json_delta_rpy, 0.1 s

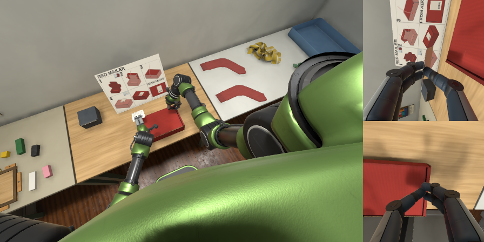R 533 -167 134, 0 -6 -100, 17 -98 6, 0, tips 0 -4 145, 12 4 146, -12 5 146. L 520 64 188, 94 3 -34, -34 0 -94, 0, tips 0 7 145, 12 -6 146, -12 -6 146. Base. Camera 86 -23 1024, 35 -15 -92, -39 -92 0

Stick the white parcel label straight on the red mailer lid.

{"left": {"position": {"x": -8.1, "y": -20.9, "z": -3.3}, "rotation": {"roll": 0.1, "pitch": -0.1, "yaw": -0.3}}}
